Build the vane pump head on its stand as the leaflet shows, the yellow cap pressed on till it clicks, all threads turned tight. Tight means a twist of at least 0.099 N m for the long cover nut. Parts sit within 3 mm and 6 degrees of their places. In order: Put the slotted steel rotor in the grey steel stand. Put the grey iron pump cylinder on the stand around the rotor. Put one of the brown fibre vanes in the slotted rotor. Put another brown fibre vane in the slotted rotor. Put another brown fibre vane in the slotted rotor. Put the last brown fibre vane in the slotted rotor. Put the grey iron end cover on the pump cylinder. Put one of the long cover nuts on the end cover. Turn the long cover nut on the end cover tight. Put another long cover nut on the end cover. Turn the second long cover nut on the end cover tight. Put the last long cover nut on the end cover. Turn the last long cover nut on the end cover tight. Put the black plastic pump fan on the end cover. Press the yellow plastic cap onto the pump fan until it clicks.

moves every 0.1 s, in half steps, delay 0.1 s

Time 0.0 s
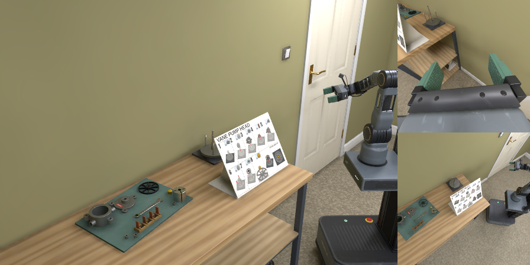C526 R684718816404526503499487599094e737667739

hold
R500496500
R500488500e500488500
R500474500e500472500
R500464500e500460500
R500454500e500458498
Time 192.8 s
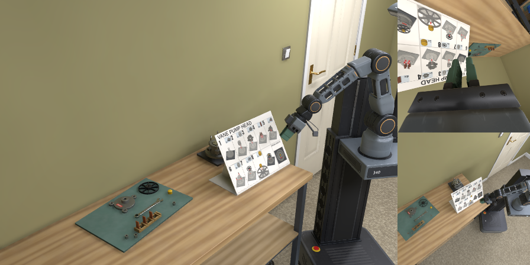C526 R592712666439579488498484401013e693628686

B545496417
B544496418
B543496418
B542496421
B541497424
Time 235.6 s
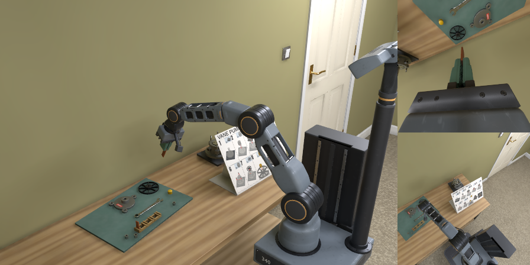C526 R463694625462587531419485444003e549639559

R547410562513518523500
R534432547511514517500
R524456530506508511500
R511480514504504505500
hold
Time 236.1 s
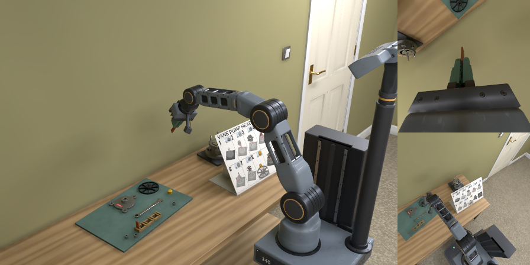C526 R472678636455579541416477451003e556636558

R500500500
hold
hold
B496500500
B489500500
R501500502 B481500500
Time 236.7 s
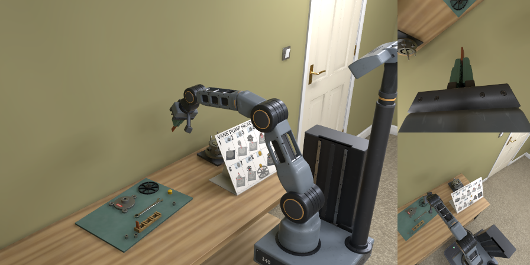C526 R472678637455579542415478451003e557636558

B474500501
B467500501
B460500502
B453500501
B447500501
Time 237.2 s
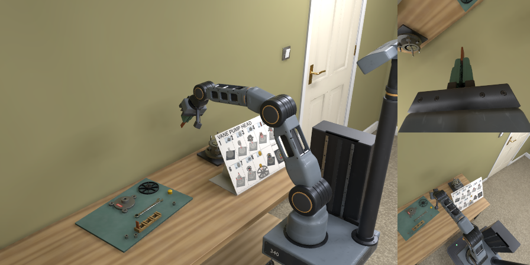C526 R483678648455579542415478452003e567636569

B442500500
B438500500
B435500500
B432500500
B429500500
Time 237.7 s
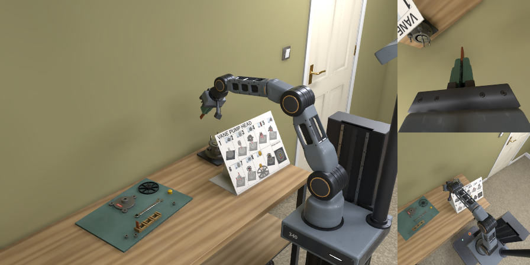C526 R507678674455579542415478452003e594636598

B428500499
B428500499
B429500499
B430500500
B433500500
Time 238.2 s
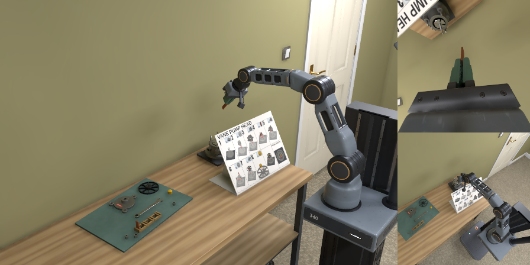C526 R531678700455579542415478452003e615636620

B436500500
B439500499
B444500499
B450500499
B456500500
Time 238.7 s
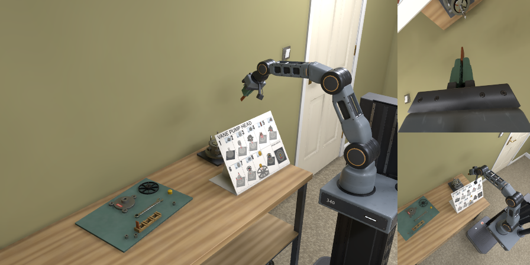C526 R555678725455579542415478452003e639636645

B462500500
B469500500
B476500500
B484500500
B492500500
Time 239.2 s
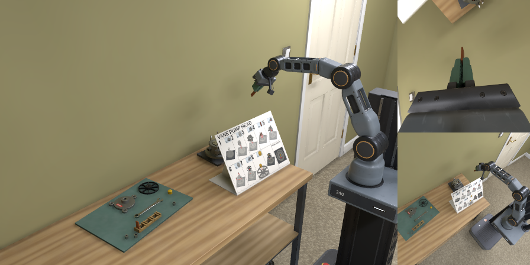C526 R569678739455579542415478452003e653636660

B497500501
B497500506
B494500514
B490500522
R500500500 B486499530
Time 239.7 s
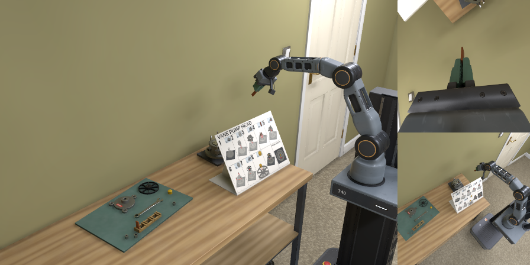C526 R568678738455579541416478450003e654636661

B482499537
B479499543
R500500500 B477499548
R499500498 B474498555
B471498560
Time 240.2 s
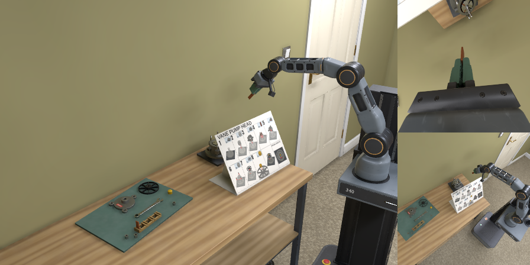C526 R563678727449579534424478439003e658636663

B468498564
B466498568
B464497573
R499500498 B463497577
B462497578
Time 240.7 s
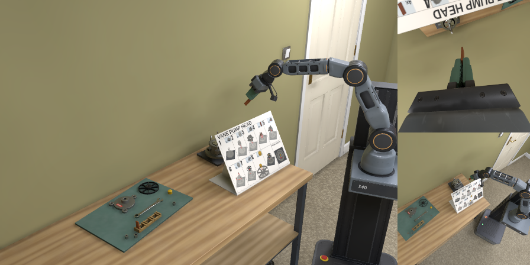C526 R557678706442579521442478422003e665636668

B461497580
B460497582
B459496584
B459496584
B459496583
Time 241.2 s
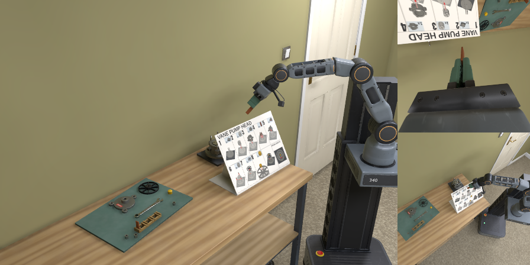C526 R557678677438579500472478407003e673636678

B460497580
B461497579
B462497578
B463497576
B465497572
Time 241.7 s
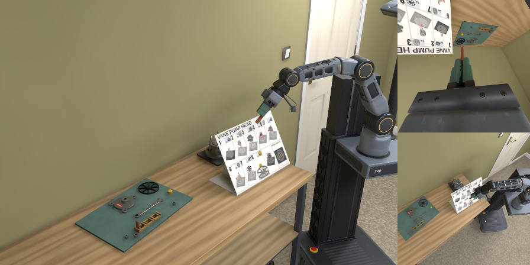C526 R565678655441579483498478403003e676636687

B467497567
B469497562
B471498557
R499500502 B474498551
B477498546
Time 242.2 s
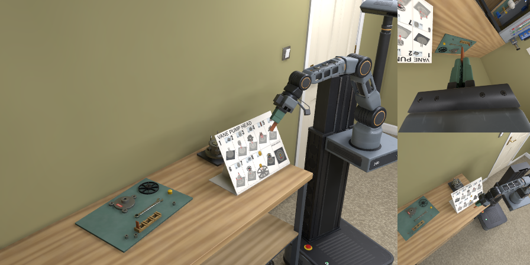C526 R578678636448579468525478406003e676636697

B481498541
B484499534
B487499527
R499500501 B490499521
B494499514
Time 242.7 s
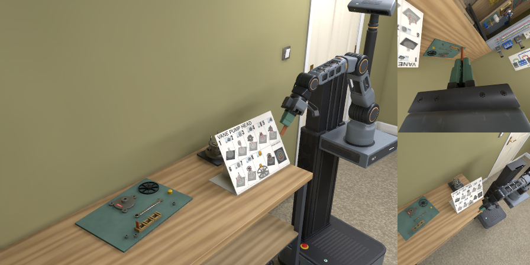C526 R586678628452579461537478410003e675636702

B497499507
B495499503
B486499503
R497498503 B474499501
B462499497
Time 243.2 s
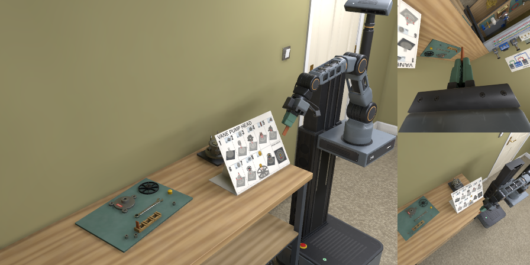C526 R586678628453579460539478411003e673636704

B453500493
B445500493
B439500494
B435501496
B435501496
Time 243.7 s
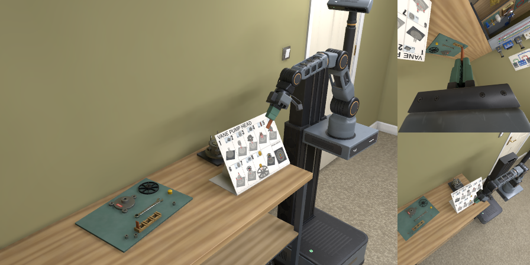C526 R567678650454579459540478411003e652636729

B436501497
B440501498
B447501498
B455501499
B464501500
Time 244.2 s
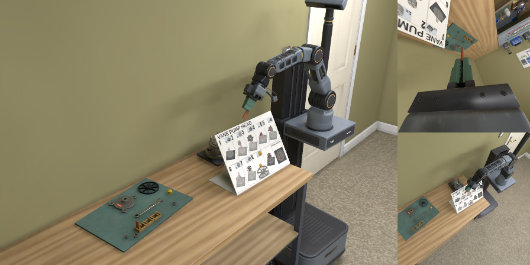C526 R548678672454579459540478411003e635636748

B476501500
B488501500
hold
hold
hold
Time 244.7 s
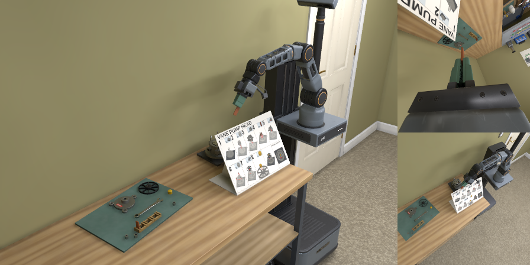C526 R540678681454579460540478411003e627636757

hold
hold
hold
hold
hold
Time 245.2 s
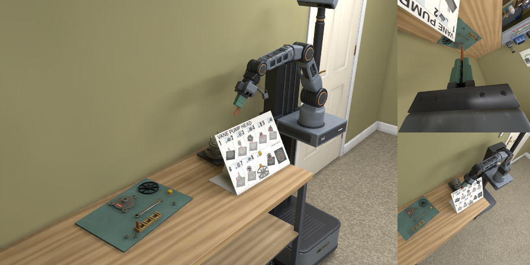C526 R540678681454579459540478411003e627636757

R500484503 B500500500
R496474507501502499500
R487488524504504493500
R477518539507508487500
R464554557510512482500
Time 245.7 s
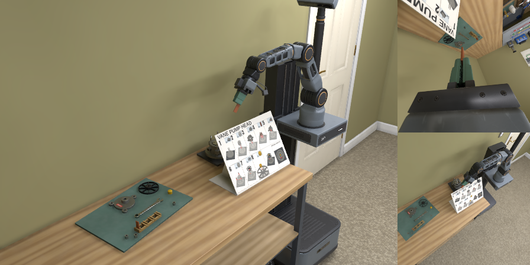C526 R539676684456581462537478410003e626636757

R456580573512516478500
R450594581515518475500
R450596584516518473500
R450598584516518473500
R452598585515518475500
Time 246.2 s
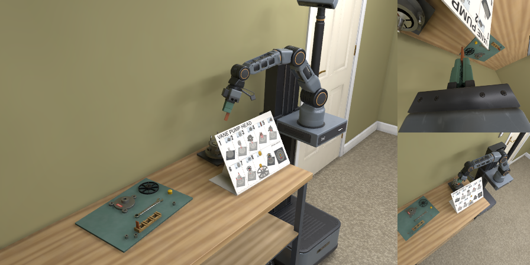C526 R526698704471593479519484403003e612644757

R452596585515518475500
R452596585515518475500
R453596584515516475500
R457594583515516478500
R474590580512512483500
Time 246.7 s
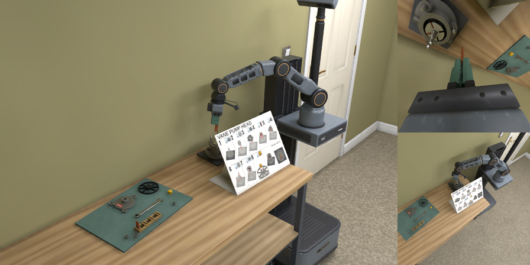C526 R515722725490599493502493400003e598657759

R492584575507508487500
R503564558504506493500
R508544537
R507520516
R504504504
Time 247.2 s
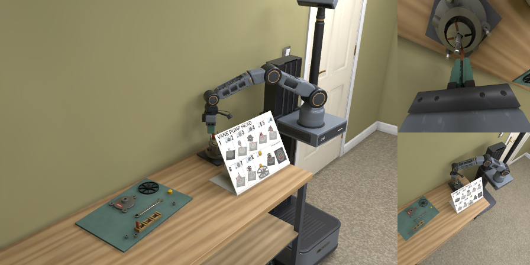C526 R512741742500600500494500400003e590666764

hold
hold
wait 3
R500502500
R499508499
R499512499500498497500
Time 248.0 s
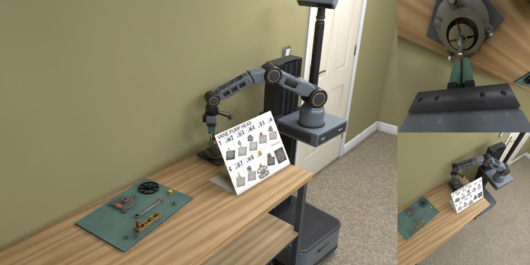C526 R513742743500600500494500400003e590665764

R500510497
R501510499
R501512501
R500512500
R500512500
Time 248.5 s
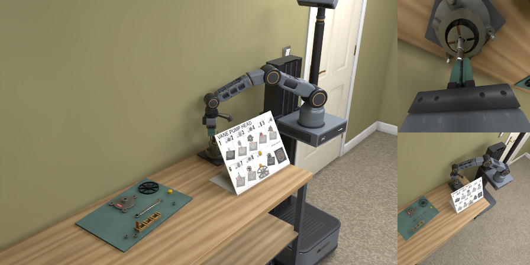C526 R513745743501600500495500400003e589667764

R500512500
R500512500
R500510500
R500510500
R500512500
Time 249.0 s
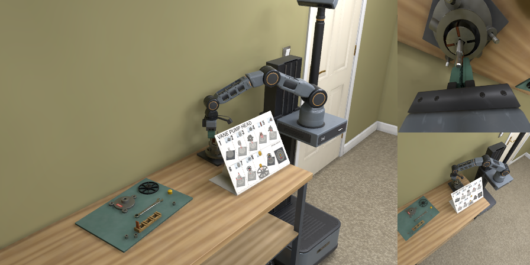C526 R513748742501600500495500400003e589668763

R500512500
R500510500
R500510500
R500512500
R500512500
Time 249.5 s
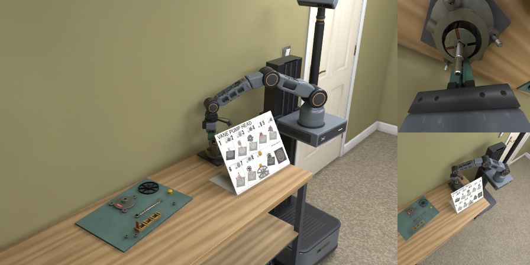C526 R512752742501600500495500400003e588670763

R503510500
R503510500
R501510499
R503512500
hold
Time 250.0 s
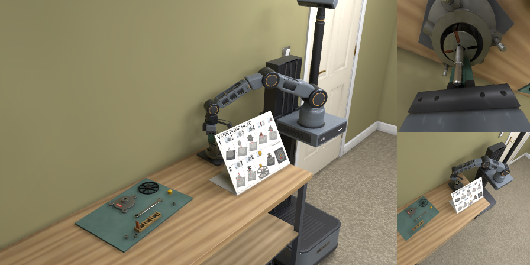C526 R513755742501600500495500400003e587671763

hold
hold
R503500500501500499510
hold
hold
hold
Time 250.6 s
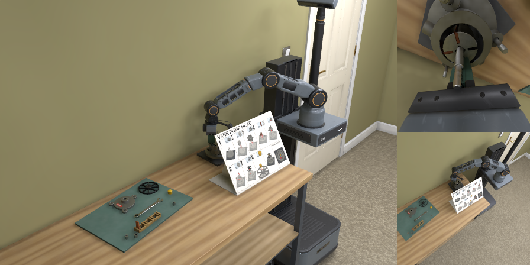C526 R513755742501600500495500400004e587671763

hold
hold
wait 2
R500478500
R500450500
R501424499499500501500
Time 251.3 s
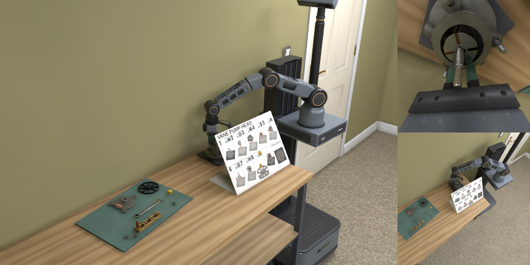C526 R513754742501600501495501400013e588670763

R503408500
R507392496499498501500
R514386489497496503500
R524392479496494507500
R533404471496490510500
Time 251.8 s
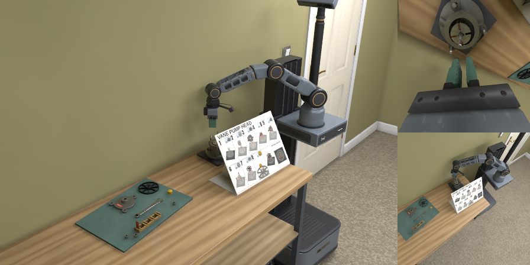C526 R515725741499600498497498400013e597655764

R543418464494488511500
R553430454491486514500
R563442445490482518500
R573452438488480522500
R583466428485476525500
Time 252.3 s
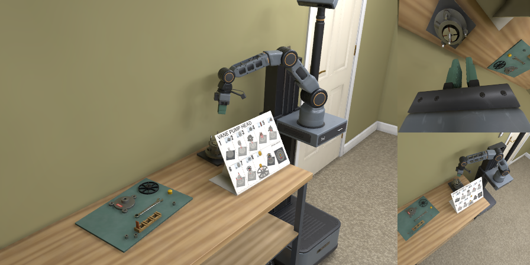C526 R527707730487599491509492401013e611642765

R592478420484474527500
R599486413483472528500
R602490410482472531500
R603492411482472531500
R598498417483472528500
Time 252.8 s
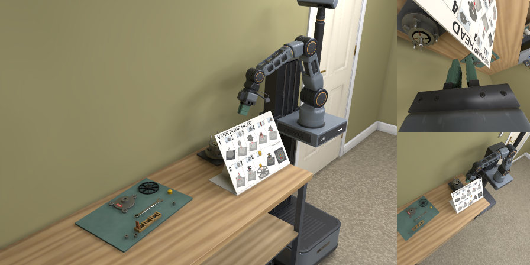C526 R552701708466590471536484408013e636630768

R578522434487478521500
R553546451491484514500
R527554471494492508500
R510548490
R503528500
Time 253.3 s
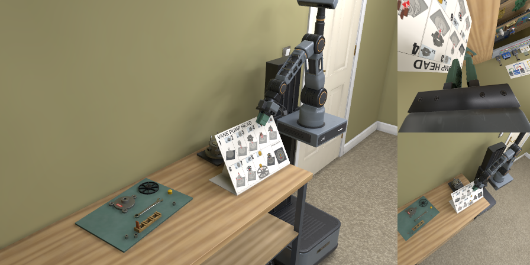C526 R570708693457579456554483417013e643628769

R500510500
hold
hold
B501500500
B507500502
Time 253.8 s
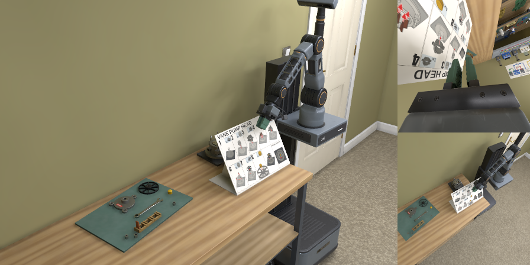C526 R570712693457578456554483418013e642628767

B519500506
R503500497500498500500 B533500511
B545501515
B554501518
B559501518
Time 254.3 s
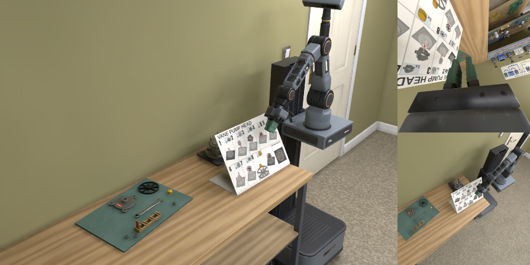C526 R582712681459578454557483420013e652628758

B562501518
B561501519
B556501518
B548501515
B538501512
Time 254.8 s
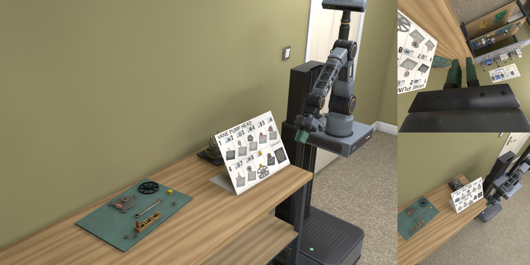C526 R615712651462578451563483424013e680628731

B525500507
B512500502
B504500497
B504500492
B508500484
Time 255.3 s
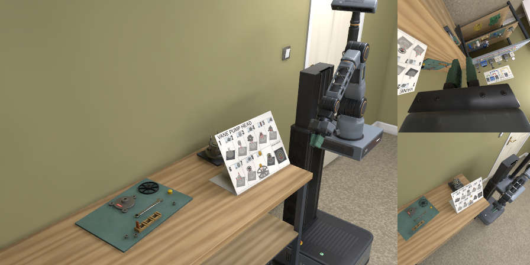C526 R623712644463578450564483425013e685628727

B512500477
B515500470
B519499464
R499500498 B522499458
B526499453
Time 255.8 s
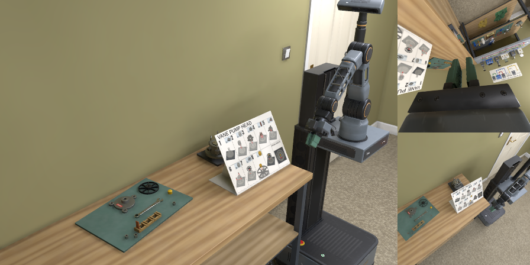C526 R618712646458578454556483419013e689628720

R499500501500502500500 B529499448
B532498441
B534498436
B537498432
B539497429
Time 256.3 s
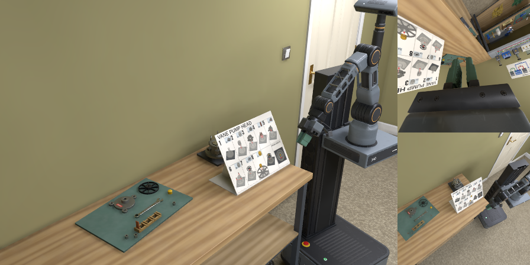C526 R609712650450578464539483409013e692628710

B541497424
B542497423
B544497421
B545496418
B546496416
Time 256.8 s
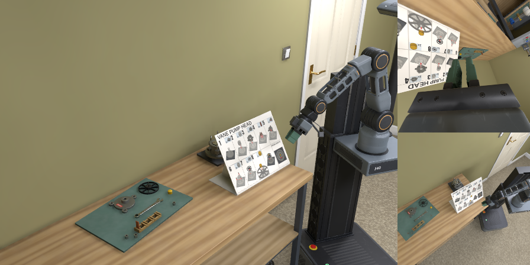C526 R597712659442578479512483402013e695628693

R498500501 B546496416
B546496417
B547496416
B546496417
B545496418
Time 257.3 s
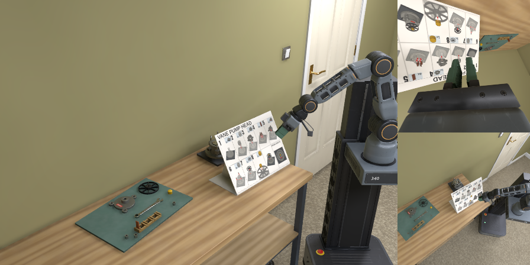C526 R588712673438578499480483404013e691628674

B544496420
R500500500 B543496423
B542496426
B540497430
B538497434
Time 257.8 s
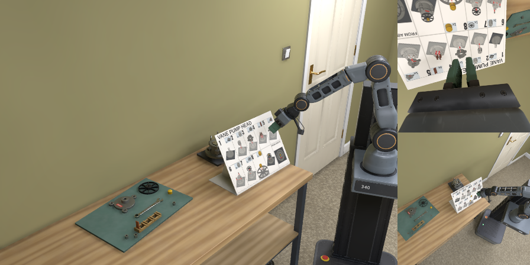C526 R583712687440578518452483414013e682628658

R500500500 B535497437
B532497441
B529498447
R500500500 B527498453
B524498458
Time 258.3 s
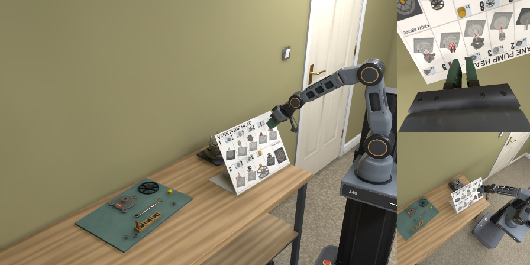C526 R583712699446578531433483428013e672628647

B521498464
R500500500 B517499471
B513499477
B509499483
R500500500 B506499488
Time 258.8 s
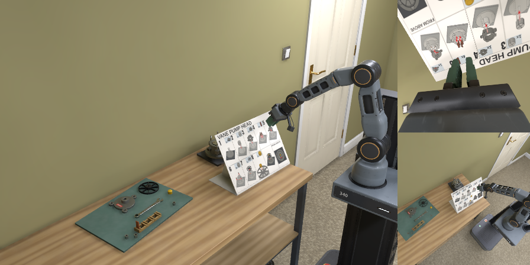C526 R583712705451578538424483437013e666628642

hold
B504499497
B510499498
B518499500
B525499504
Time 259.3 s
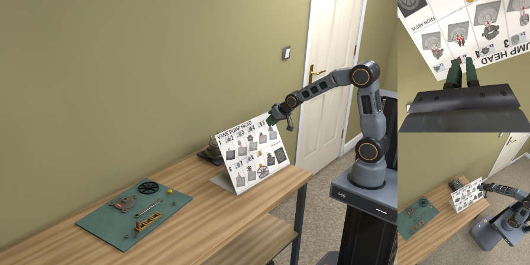C526 R582712705452578539422483439013e662628639

B532499507
B539500509
B546500511
B552501511
B557501510
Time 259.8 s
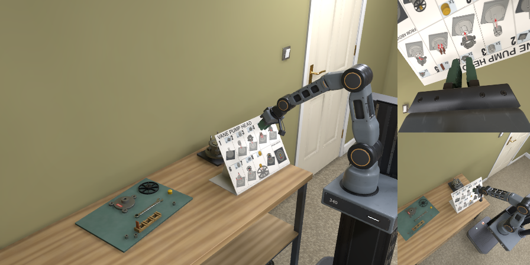C526 R570712693452578539422483440013e650628627

B561501509
B565501508
B568502508
B570502507
B572502505
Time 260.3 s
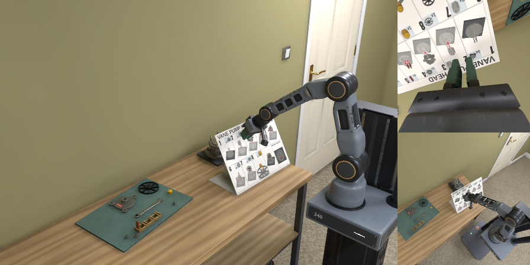C526 R546712667451578539423483438013e627628603

B573502503
B572502503
B570502501
B568502500
B565501499
